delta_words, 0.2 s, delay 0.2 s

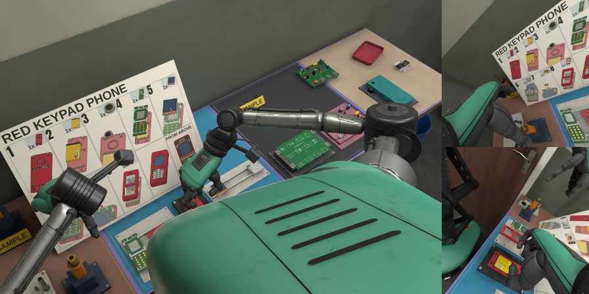R -29 868 573, 6 99 -10, -80 -2 -60, 23, tips 17 21 106, 16 73 108, 6 44 74, -9 40 65, -21 39 59. L -273 727 445, 0 100 0, 77 0 -64, 96, tips 15 12 123, 21 -106 124, 4 -106 125, -13 -107 122, -28 -104 102. Base. Camera 956, 1 76 65, 100 -2 0

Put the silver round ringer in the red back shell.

R right 1 away 1 tipaway 0t500500500i500501500m500500499r500500501l500500500 L right 1 away 1 tipaway 0 B493468514
